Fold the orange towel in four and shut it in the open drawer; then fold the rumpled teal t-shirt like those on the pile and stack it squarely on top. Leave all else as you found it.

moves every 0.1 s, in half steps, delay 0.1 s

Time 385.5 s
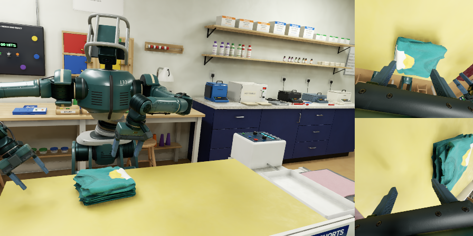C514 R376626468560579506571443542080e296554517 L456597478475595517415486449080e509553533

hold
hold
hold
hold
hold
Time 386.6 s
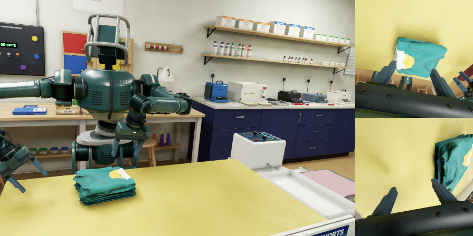C514 R376626468560580506571443542080e296554517 L456597478475595517415486449081e508553533

R524464518489502512500 L494504497503500497500
R533450523486502514507 L490504496501500496507
R539446529483502517500 L489506495501500496500
R542452532482502519507 L490508496503500497507
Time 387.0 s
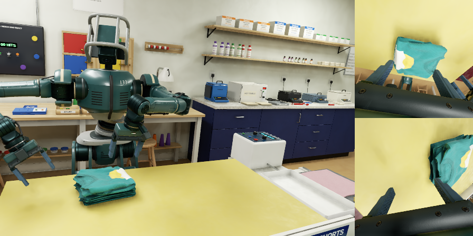C514 R382617473553585499576453546095e295552518 L454597478477596518415489449095e505552531

R546462533482502519500e512490476 L490512496504500496500
R549470533483504517500e522488463 L489512495
R550484534485504516500e533492454 L489512495501500496500
R555494538488502513500e544496445 L487514496501500496500
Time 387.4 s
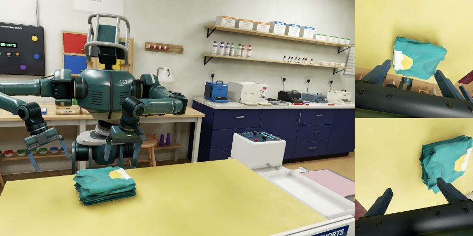C514 R392609480541590486582471549102e300550511 L452600476479596520415492448102e502553529

R562500542489500512500e559496435 L486516495501500496500
R569504547490500510503 L486518495503500497503
R573506551489500509500 L486518495503500497500
R578506552489502509500 L484520496
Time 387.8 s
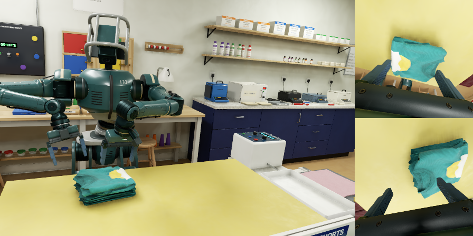C514 R406610490533592477584483551105e317550495 L449603475482596522415496448105e497554527

R573506548492502509500 L484524496500500497500
R568508545492500509500e623502446 L486526497501500496500
R556510537490500510500e614498459 L489530497
R543512527490500510500 L491534497501500499500
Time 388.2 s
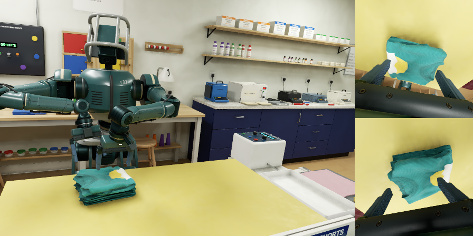C514 R422611500526592470585493552105e343551483 L445609475485596523414498448105e493556526

R527520518493500507500 L496540499501500499500
R514530508496500504500 L497546500
R506552503 L497558503501500499500
R503568500499500501500 L500566503
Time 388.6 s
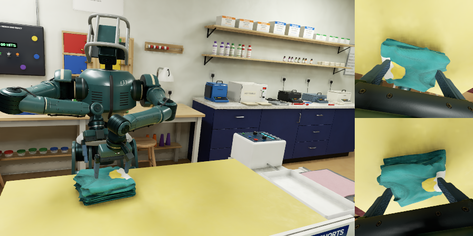C514 R427617504521591466585499552105e353555482 L444618475485596524414500448105e491561526

R503558500 L503556503
R501538501 L501536501
R500518500501500499497 L501516501499500499497
R499506499 L500506500499500499509
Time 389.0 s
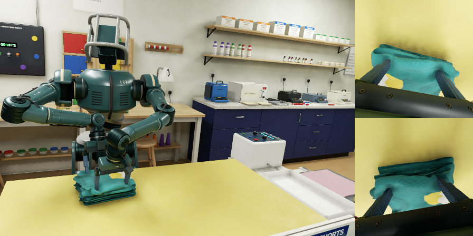C514 R428628504521591465585500552105e354561482 L445628475486596524414500448105e490566527

R499502499500500500500e500496500 L500502500500500500500
R500500500e506494500
hold
hold
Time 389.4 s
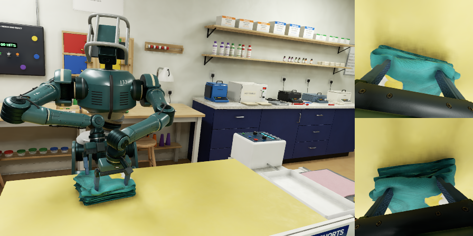C514 R427628503521591465585500552102e355561482 L445629475486596523414500448104e490566527

hold
R500500500500500500503
hold
hold
R500502500500500500497 L500502500
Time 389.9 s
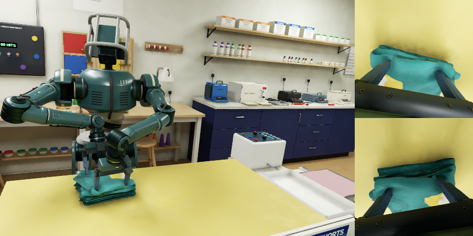C514 R427628503521591465585500552105e355561482 L445629475486596524414500448104e490566527

R501504499 L500504500
L500506503
R501504499
R501504499 L500504500
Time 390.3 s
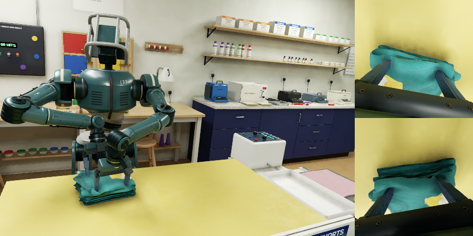C514 R428629503521591465585500552102e355561482 L445629475486596523414500448104e490566527

R500504497 L500506500
R499504499500500500503 L499506501
hold
R501504499 L500506503
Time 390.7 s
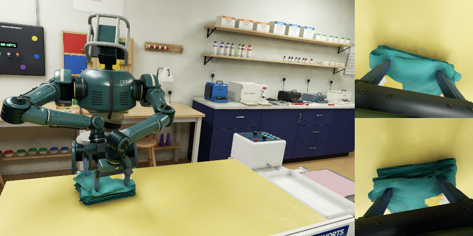C514 R428629503521591466585500552104e354561482 L445630475486596523414500448104e490566527

hold
hold
R500504497 L499506501
hold
hold
R501506499 L500508503
hold
R500504497
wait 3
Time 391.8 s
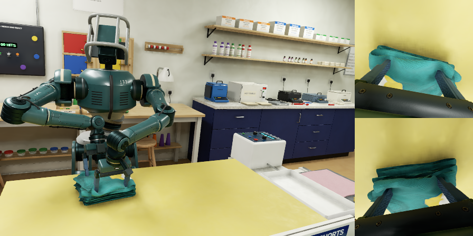C514 R428629503521591466585500552104e354561482 L444630476486596523414500448104e490566527

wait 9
R500494500 L500496500
R497480503 L503482497
R494458506 L503460494
R493442507500500500497 L504442496
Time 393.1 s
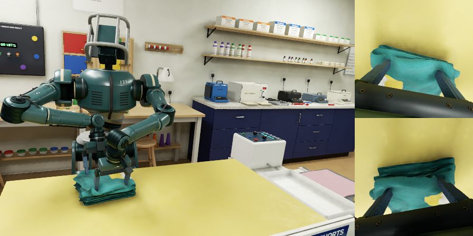C514 R427626504521592466585500552105e354561482 L445627475486596524414500448104e490566527

R489440503503500500500 L510436501496504496500
R486446495507500501500 L516440510491508495500
R479450488509500503500e460458504 L523442522489510495500
R473454485509500503500 L532444533487510493500
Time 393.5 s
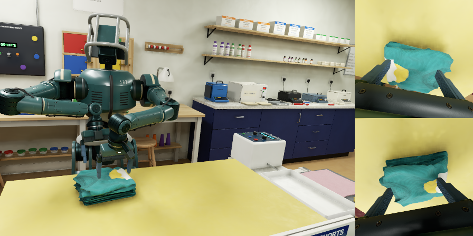C514 R424612503521593469586498552102e348551482 L448612477490598519412500453104e498557528

R468458481507500501500 L538448542486510495500
R464460477508500500500 L542450549486510495500
R463462475510500501503 L544452553489510495500
R465462475510500501500 L544454556490508493500
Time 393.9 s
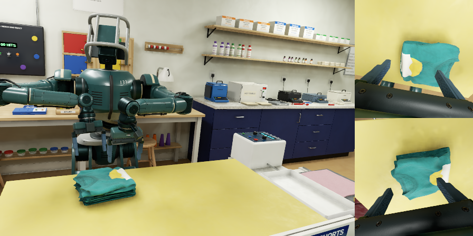C514 R417604499520595475586495552102e338547485 L456603486495599509409499458104e509552533

R470462477509500503500 L542458557489508495500
R471464478507500501500 L539462557489512495500
R477464481507500501500 L534464557493518496500
R481464482508500500500 L530466556497522497500
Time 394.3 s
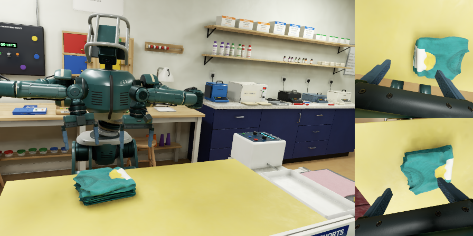C514 R410595493520596482585493551105e325543491 L465592500500600500405500468104e524546546

R485466483508500500500 L527468559501526499500
R485466483506498500500 L524470562503528500500
R488468483506498500500 L523470566501528501500
R490470485507500498500e487486510 L521474567500526500500
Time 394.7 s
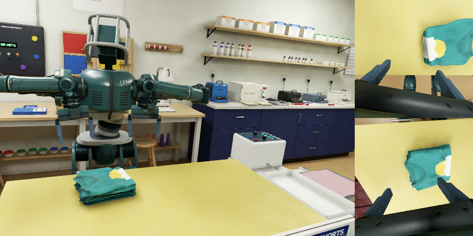C514 R407587490520597487585489552105e321541493 L471585514500600500401500488104e532544555

R491470483507500498500 L518478567501526499500
R493474485506500500500 L516480565501524499500
R496482490504500501500 L512486548503518500500
R497488494503500500500 L509492531503512500500
